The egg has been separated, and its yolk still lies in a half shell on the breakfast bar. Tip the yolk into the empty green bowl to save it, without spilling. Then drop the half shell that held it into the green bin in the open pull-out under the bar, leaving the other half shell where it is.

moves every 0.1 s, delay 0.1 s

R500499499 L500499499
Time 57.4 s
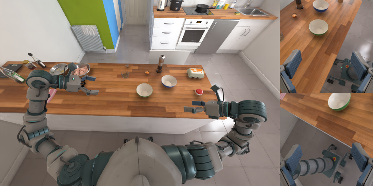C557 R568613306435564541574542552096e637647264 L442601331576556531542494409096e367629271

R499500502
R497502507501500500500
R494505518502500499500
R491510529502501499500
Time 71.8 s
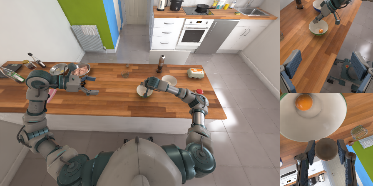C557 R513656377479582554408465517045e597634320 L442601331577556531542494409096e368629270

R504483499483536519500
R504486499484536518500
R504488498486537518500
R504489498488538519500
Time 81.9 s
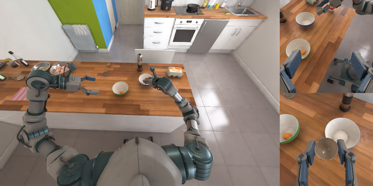C557 R518641376460562568586500551045e593659311 L442601331576556531542494409096e368629270

B499496500
B499495500
B499493500
B498492500
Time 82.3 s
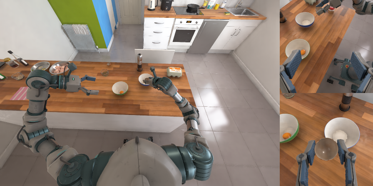C557 R518641376460562568586499551045e594659311 L443601331577556531542494409096e369629270

B498491500
B498491500
B498490500
B498490500
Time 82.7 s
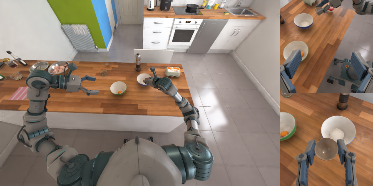C557 R518641376460562568586500551045e593659311 L442601331576556531542494409096e368629270

B498490500
B498491500
B498491501
B499492501
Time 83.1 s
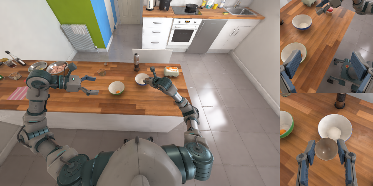C557 R518641376460562568586500551045e593659311 L442601331576556531542494409096e367629270

B499493500
B499494500
B499495500
B499497500
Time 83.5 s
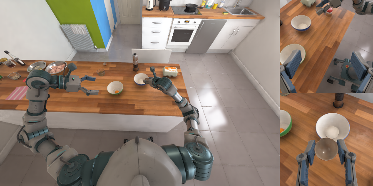C557 R518641376460562568586500551045e593659311 L442601331576556531542494409096e367629270

hold
B500499500
B500498500
B499496500
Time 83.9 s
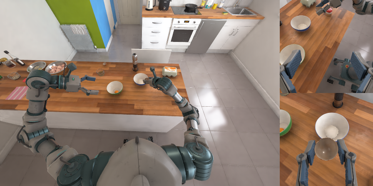C557 R518641376460562568586499551045e594659311 L442601331577556531542494409096e368629270

B499495500
B499494500
B499492500
B498491500
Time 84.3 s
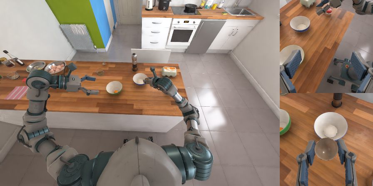C557 R518641376460562568586499551045e594659311 L443601331577556531542494409096e369629270

B498491500
B498491500
B498490500
B498490500
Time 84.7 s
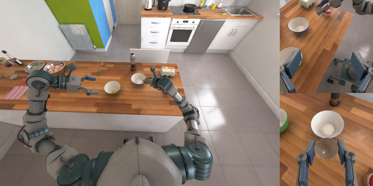C557 R518641376460562568586500551045e594659311 L442601331577556531542494409096e368629270

B498490500
B498490500
B498491500
B499492500
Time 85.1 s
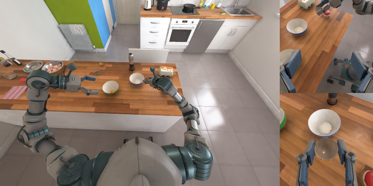C557 R518641376460562568586500551045e593659311 L442601331577556531542494409096e367629270

B499493501
B499494501
B499496500
B499497500
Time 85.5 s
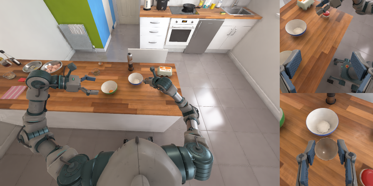C557 R518641376460562568586500551045e593659311 L442601331576556531542494409096e367629270

hold
hold
B500499500
B499497500
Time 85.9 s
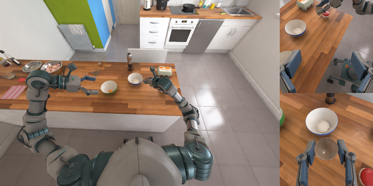C557 R518641376460562568586500551045e593659311 L442601331577556531542494409096e368629270

B499495500
B499493500
B499492500
B498491500
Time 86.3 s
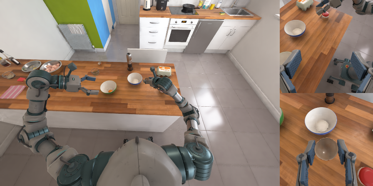C557 R519641376460562568586499551045e594659311 L443601331577556531542494409096e369629270

B498491500
B498490500
B498490500
B498490500
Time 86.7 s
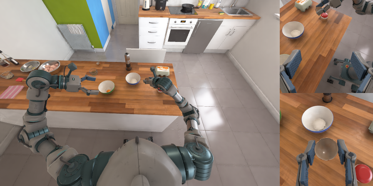C557 R518641376460562568586500551045e594659311 L442601331577556531542494409096e368629270

B498490500
B498491500
B498491500
B499492500
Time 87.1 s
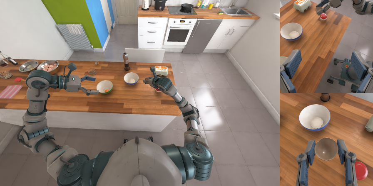C557 R518641376460562568586500551045e593659311 L442601331576556531542494409096e368629270

B499493500
B499495500
B499497500
hold
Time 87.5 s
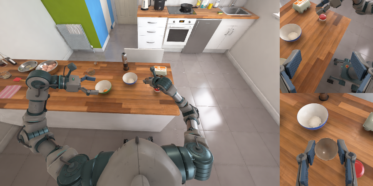C557 R518641376460562568586500551045e593659311 L442601331576556531542494409096e367629270

B500499500
B500498500
B499497500
B499496500
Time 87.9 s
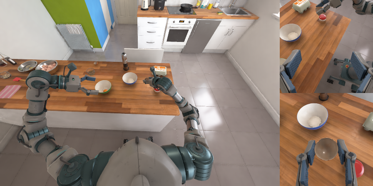C557 R518641376460562568586499551045e594659311 L442601331577556531542494409096e368629270

B499494500
B499493501
B498492501
B498491500
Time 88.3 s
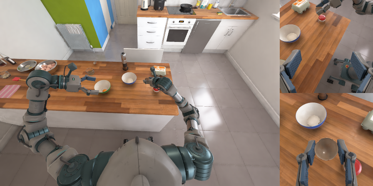C557 R518641376460562568586500551045e594659310 L443601331577556531542494409096e368629270

B498490500
B498490500
B498490500
B498490500
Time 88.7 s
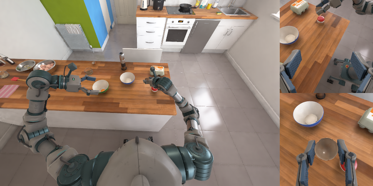C557 R518641376460562568586500551045e594659311 L442601331576556531542494409096e368629270

B498490500
B498491500
B499492500
B499493500
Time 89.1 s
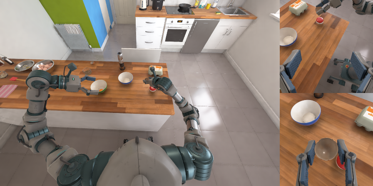C557 R518641376460562568586500551045e593659311 L442601331576556531542494409096e367629270

B499495500
B499496500
hold
hold
